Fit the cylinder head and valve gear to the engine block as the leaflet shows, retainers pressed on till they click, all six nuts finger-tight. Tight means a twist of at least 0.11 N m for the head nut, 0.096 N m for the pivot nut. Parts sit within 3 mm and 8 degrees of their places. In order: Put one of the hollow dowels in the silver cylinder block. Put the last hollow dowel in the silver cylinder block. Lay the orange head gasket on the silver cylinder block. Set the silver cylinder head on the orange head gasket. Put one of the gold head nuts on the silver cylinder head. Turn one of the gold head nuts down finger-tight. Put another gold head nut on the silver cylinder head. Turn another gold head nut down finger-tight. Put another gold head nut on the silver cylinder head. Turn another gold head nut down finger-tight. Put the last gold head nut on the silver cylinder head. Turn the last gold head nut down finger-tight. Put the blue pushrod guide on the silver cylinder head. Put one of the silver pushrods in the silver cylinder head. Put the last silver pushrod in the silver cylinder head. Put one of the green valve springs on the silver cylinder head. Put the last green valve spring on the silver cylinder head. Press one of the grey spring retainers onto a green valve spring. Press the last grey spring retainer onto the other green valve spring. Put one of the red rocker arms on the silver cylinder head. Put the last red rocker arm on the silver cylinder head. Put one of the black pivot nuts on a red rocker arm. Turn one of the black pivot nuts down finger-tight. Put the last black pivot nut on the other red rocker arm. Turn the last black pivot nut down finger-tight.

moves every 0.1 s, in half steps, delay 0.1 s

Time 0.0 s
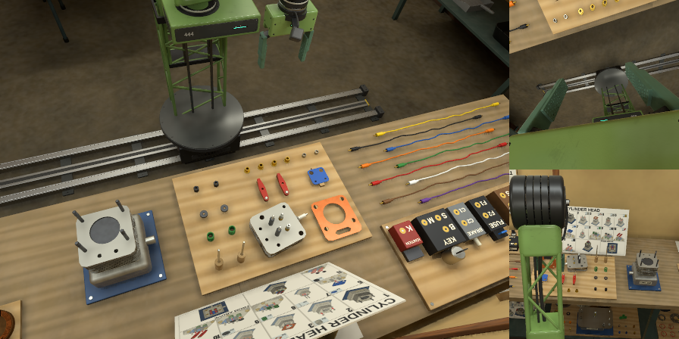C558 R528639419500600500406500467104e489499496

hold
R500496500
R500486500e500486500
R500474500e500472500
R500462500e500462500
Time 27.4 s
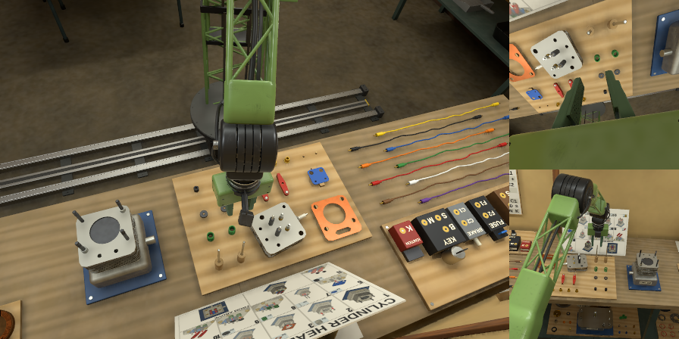C558 R507670327500600500406500466038e502536418

R600530528
R602530527
R602532529
R600536528
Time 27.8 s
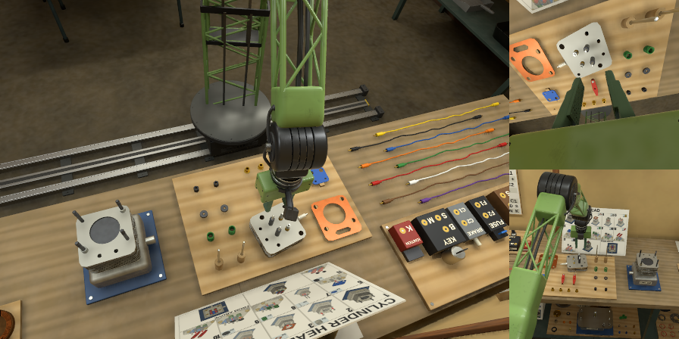C558 R529677333500600500406500466038e516537419

R597542526
R593548526
R593550526
R593552526
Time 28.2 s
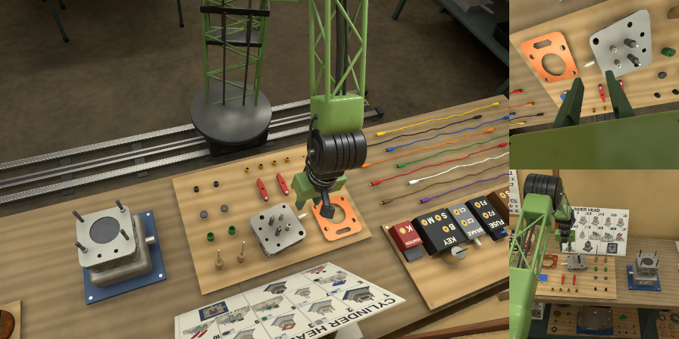C558 R550686339500600500406500466038e530541419

R591554526
R590556525
R588556523
R584558523
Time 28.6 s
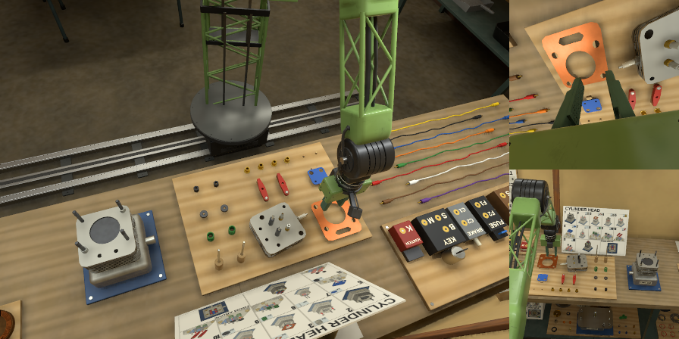C558 R570698344500600500406500466038e544549419

R577552523
R558540516
R537524509
R516512505
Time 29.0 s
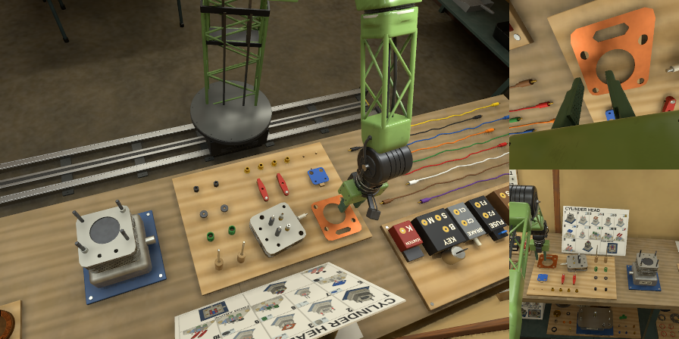C558 R585708348500600500406500466038e556557419

hold
hold
hold
hold
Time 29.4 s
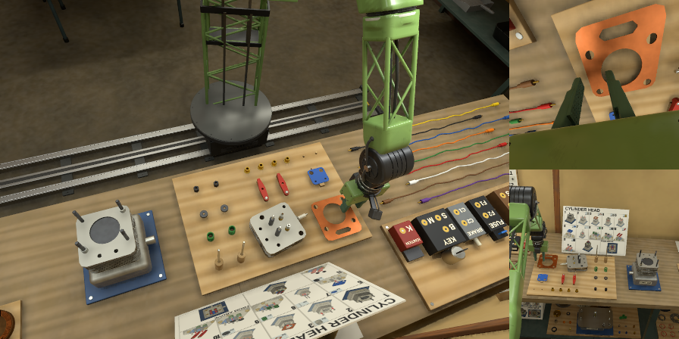C558 R586709349500600500406500466038e558559419

hold
R499508498
R497518499
R498522501
R498520501
R500512500
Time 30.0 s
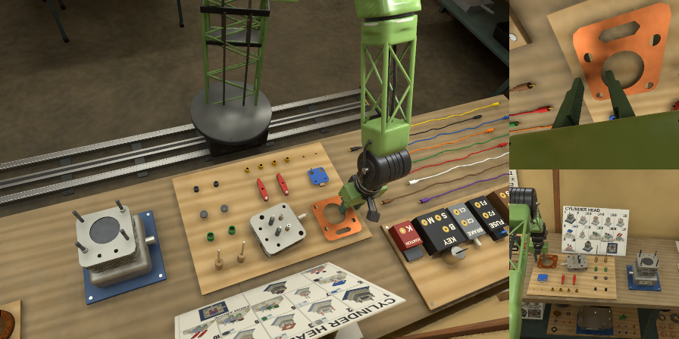C558 R586712349500600500406500466038e558561418

hold
hold
R501500502500500500463
hold
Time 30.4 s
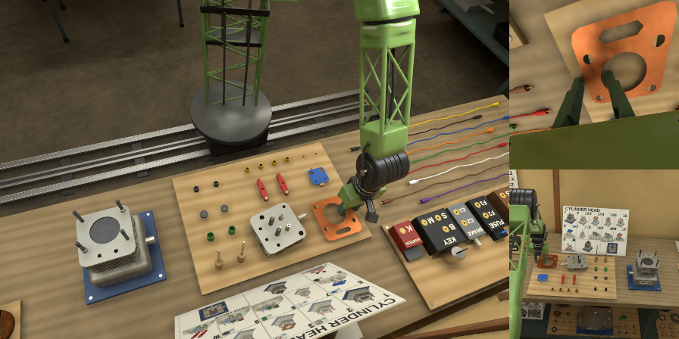C558 R586714349500600500406500466038e558562418

R500500500
hold
hold
hold
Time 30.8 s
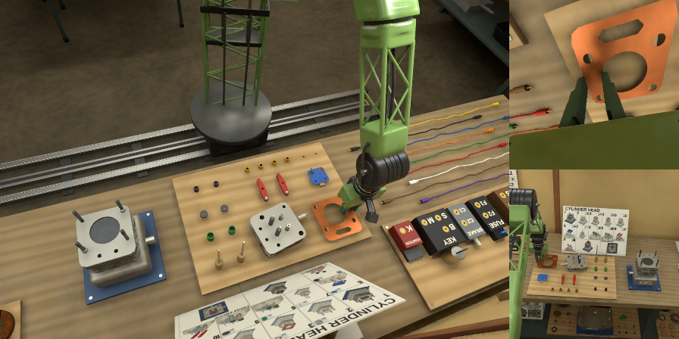C558 R586714349500600500406500466025e558562418

hold
hold
R500484500
R500466500
R496444499
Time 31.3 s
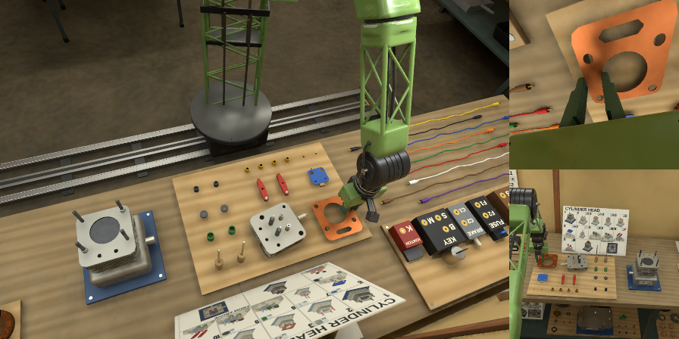C558 R586712349500600500406500466024e558561418

R489430497
R468434494
R446448489
R425454485
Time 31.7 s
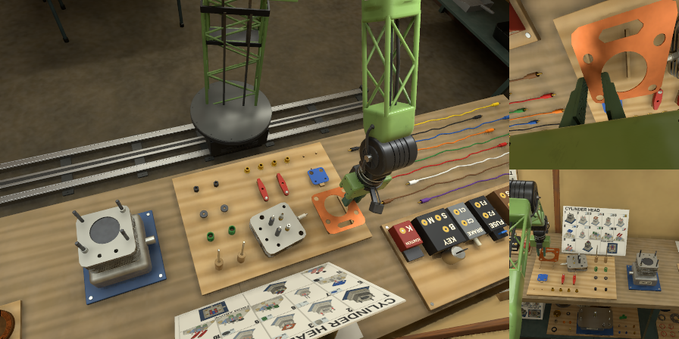C558 R579697347500600500406500466024e552549421

R411448481
R405446481
R403452480
R403456480
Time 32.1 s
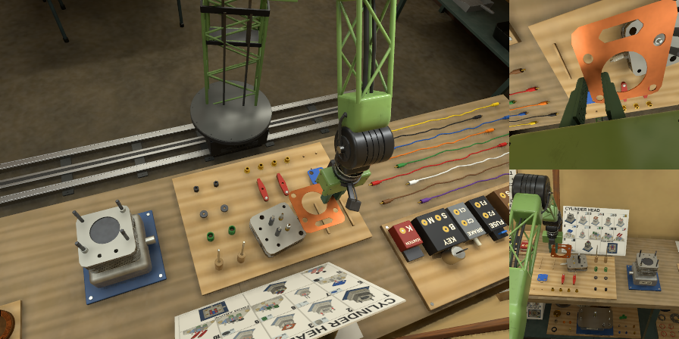C558 R559686343500600500406500466024e537540421

R401458480
R400460479
R398462479
R398464479
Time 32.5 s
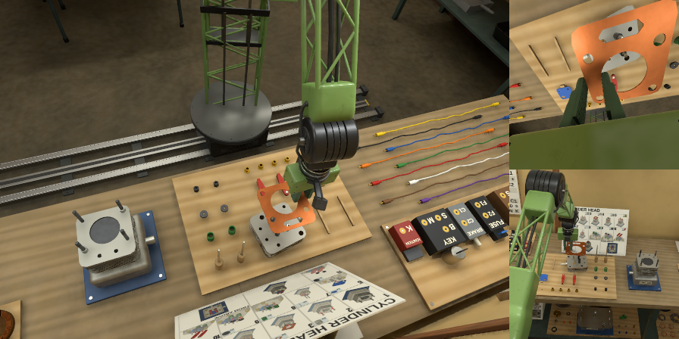C558 R540678339500600500406500466024e526535421

R396466480
R396470480
R396474478
R396476478
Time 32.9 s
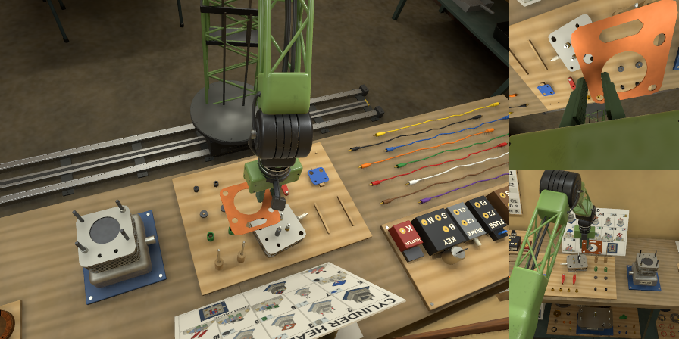C558 R517671335500600500406500466024e511532421

R394476479
R394476479
R396476478
R396476478
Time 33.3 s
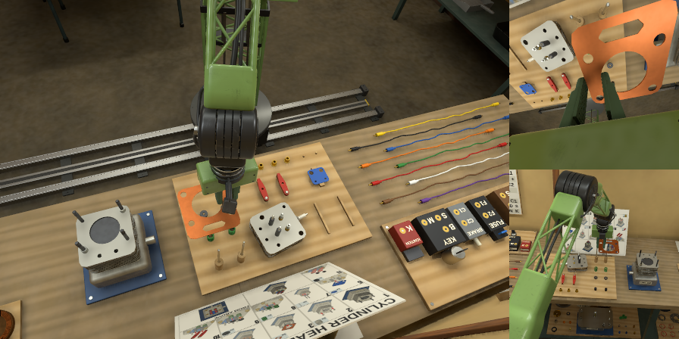C558 R494666330500600500406500466024e497531421

R394478479
R394484479
R394490479
R394496479
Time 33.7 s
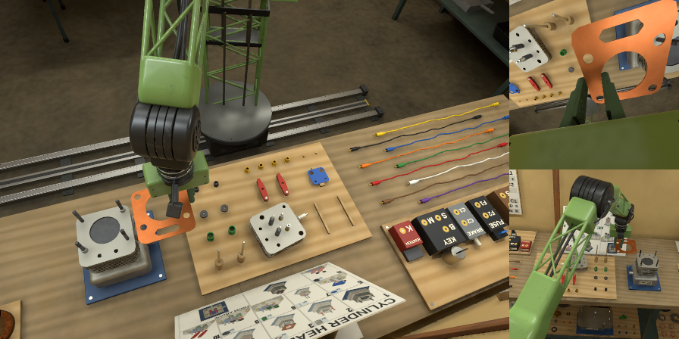C558 R471662325500600500406500466024e483533421

R394502479
R398514479
R407524480
R432524485
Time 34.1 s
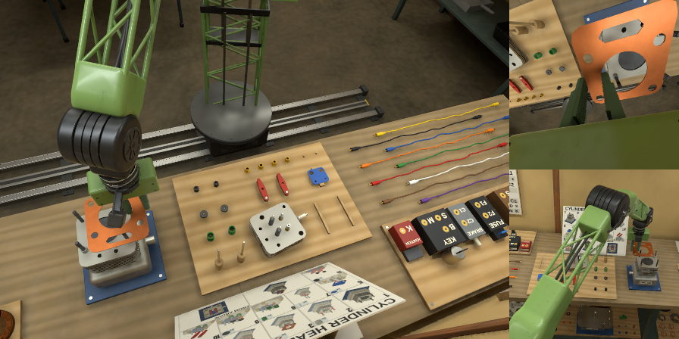C558 R448663321500600500406500466024e469540419

R460516492
R484508495
R495502497
hold
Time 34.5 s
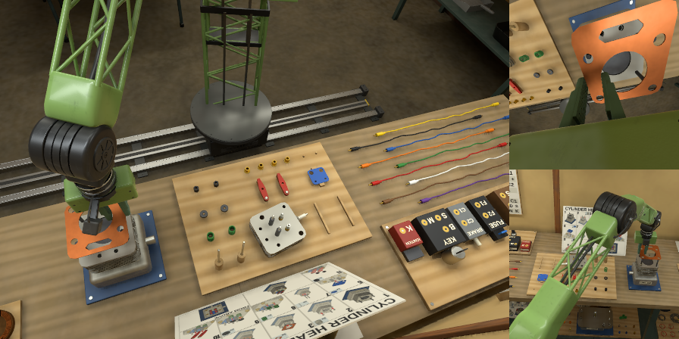C558 R440666319500600500406500466024e463546417

hold
R501506502
R503514501500502500500
R503518501
R500520500
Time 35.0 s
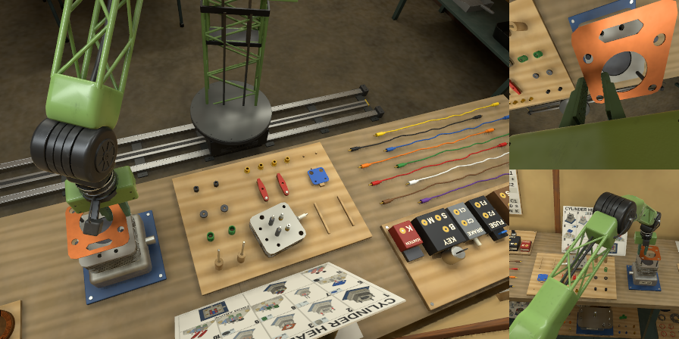C558 R440668319500600500406500467024e463546417

R500530500
R500538500
R500532500
R500520500
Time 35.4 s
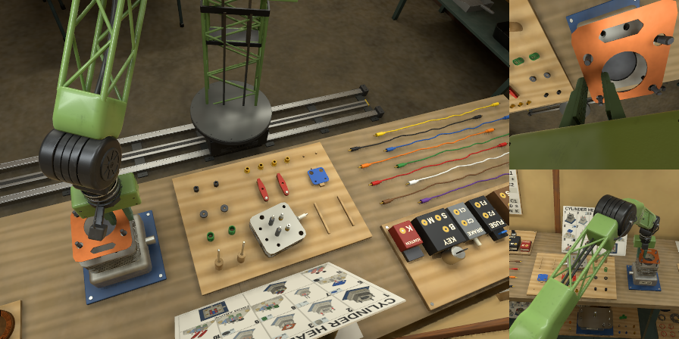C558 R440674319500600500406500467024e462550415

R500514500
R500512500
R500510500
R500508500
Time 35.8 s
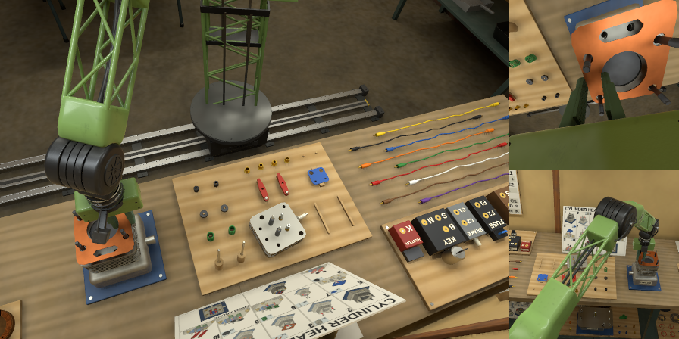C558 R440678319500600500406500467024e462552414

R500506500
hold
hold
hold
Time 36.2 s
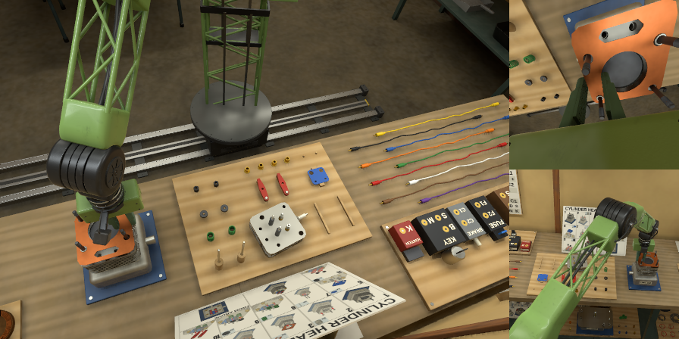C558 R440679319500600500406500467024e462553414

R500504500
R500506500
R500508500
R500508500
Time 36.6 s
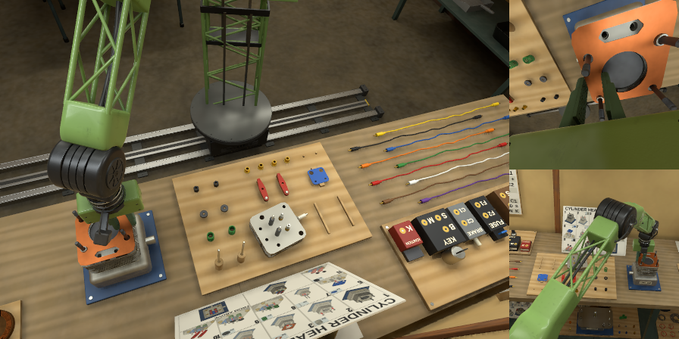C558 R440680319500600500406500467024e462553413

hold
R500500500500500500514
R500498500500500500509
R500498500
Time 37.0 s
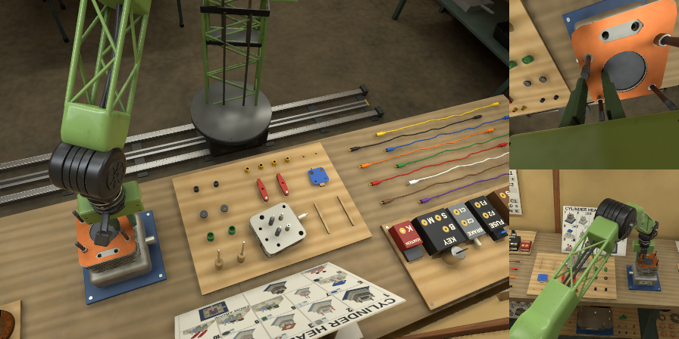C558 R440681319500600500406500467028e462554413

hold
hold
hold
R500484500
R500464500
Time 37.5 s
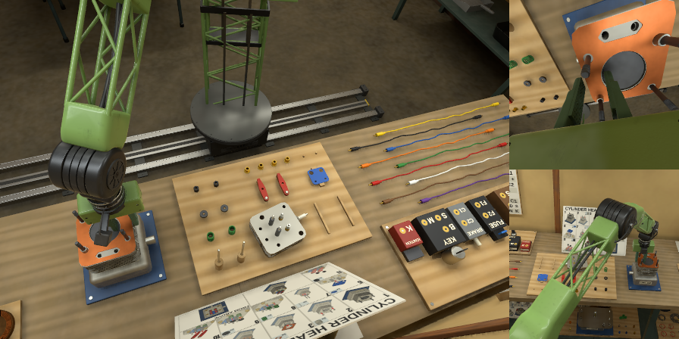C558 R440681319500600500406500467034e462554413

R500434500
R502416499
R506406500500502500500
R516414503500508500529
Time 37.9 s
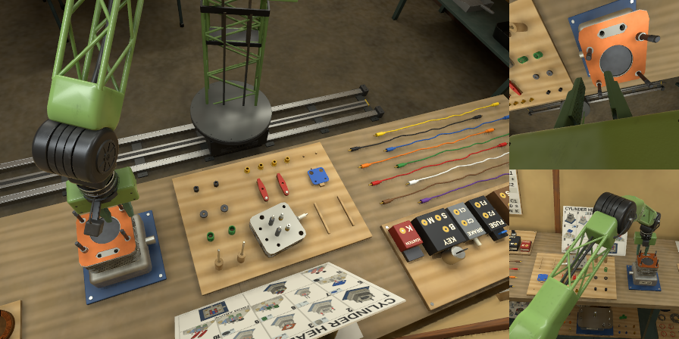C558 R441665319500600500405500467034e463546417

R539442504500518500500
R566474508500528500500
R587502509500538500500
R601522511502546499500
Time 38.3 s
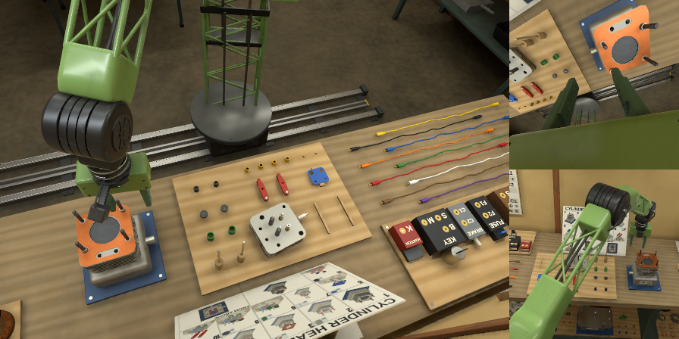C558 R451655320500600499401500483062e468537420

R604534509502548499500
R602538510500546500500
R601538513500546500500
R601538513500546500500
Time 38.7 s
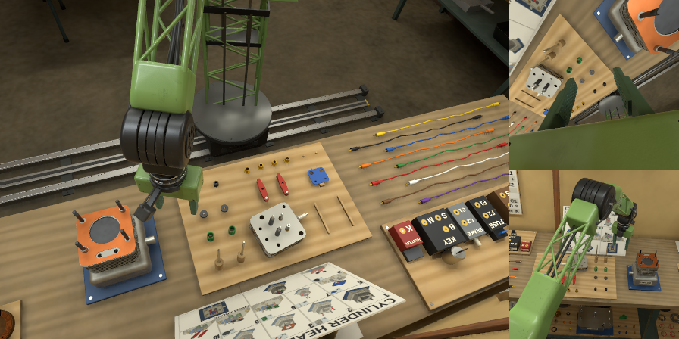C558 R474662323500600500402500519063e481535419

R602540510499544498500
R603540512499544498500
R601540511500546500500
R602542510500546500500
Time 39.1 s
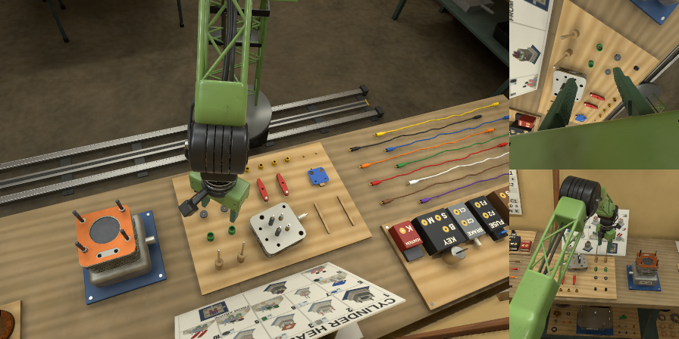C558 R496671325500600500414500551063e495537418

R602540510500546500500
R599540511499544498500
R592548511499540498500
R581552509500536500500
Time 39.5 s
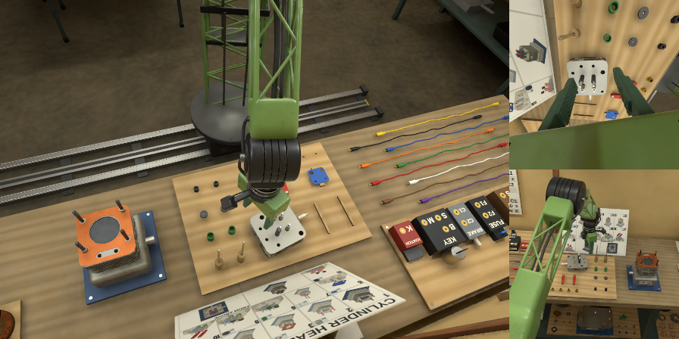C558 R518680328500600500436500577063e509541416

R559542506500528500500
R535526503500516500500
R514512504499506498500
R504506501
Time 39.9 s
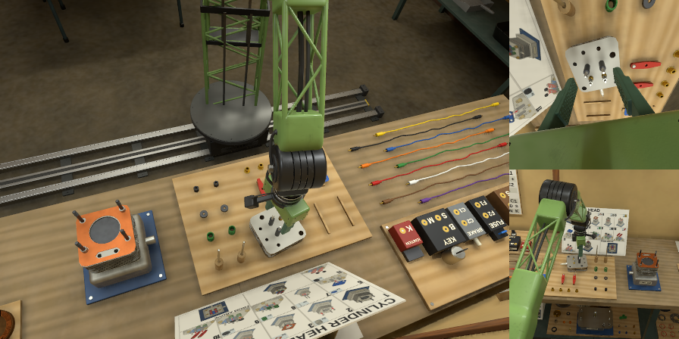C558 R529688329500600500451500587063e518547414

R500500500500500500500
hold
hold
R498510501
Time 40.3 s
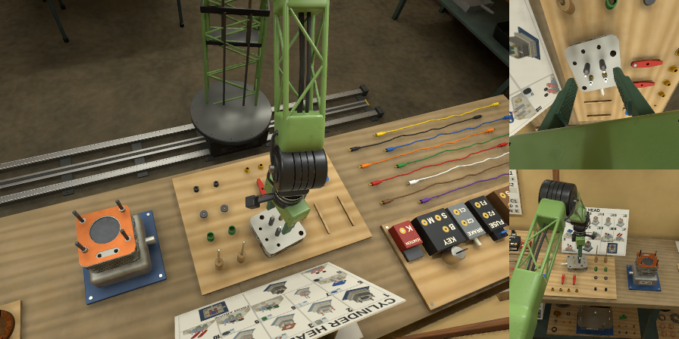C558 R530688329500600500451500587063e518547414

R498522501
R500536500
R500544500
R500550500
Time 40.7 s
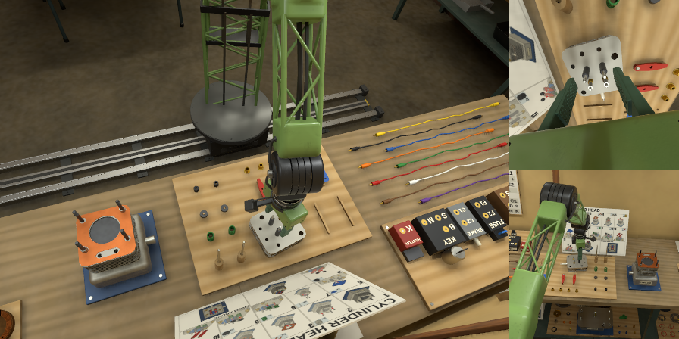C558 R529694329500600500451500587063e518550412

R500550500
R500538500
R500524500
R500514500
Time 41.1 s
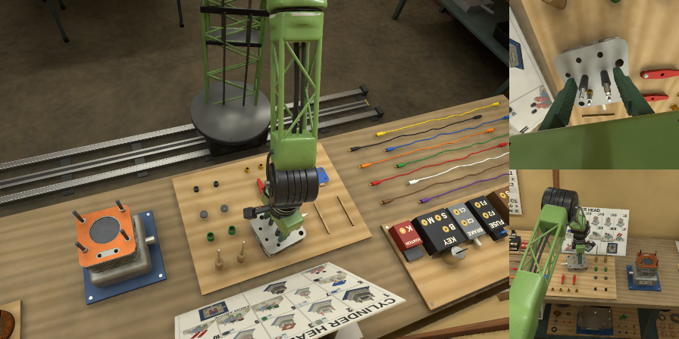C558 R529703329500600500451500587063e519557409

R500506500
hold
R500498500500502500460
R500500500500502500460
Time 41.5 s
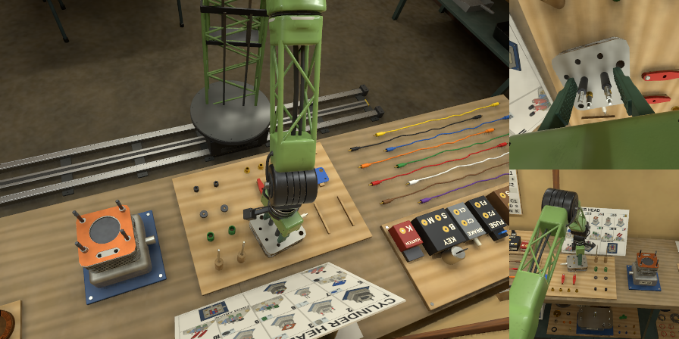C558 R529704329500600500451500587063e519558409

R500500500500500500460
R500500500500500500460
R500500500500500500490
R500500500500500500490
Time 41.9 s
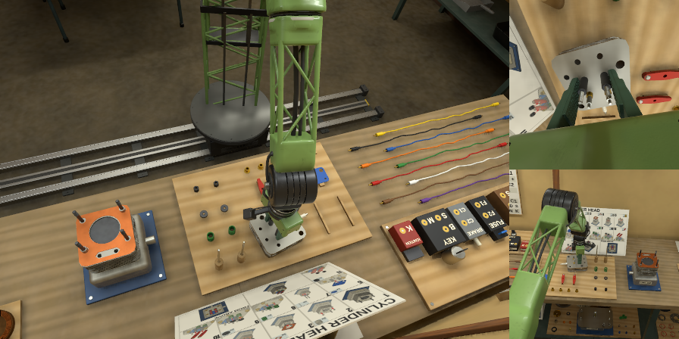C558 R529704329500600500452500588047e519558409

R500500500500500500490
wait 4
R500484500
R500466500
R500432500
R500400500
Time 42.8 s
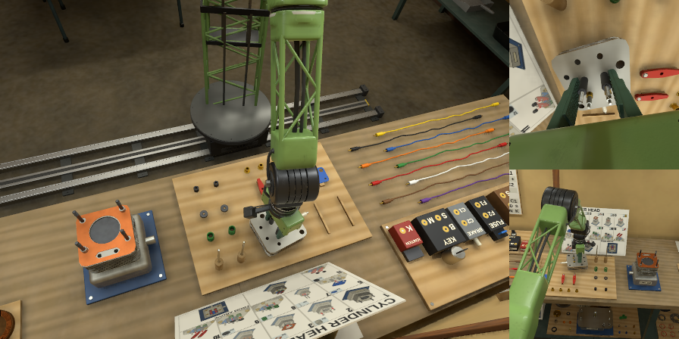C558 R529700329500600500452500588047e519556410

R500384500
R500384500
R500388500
R497390499501498497500
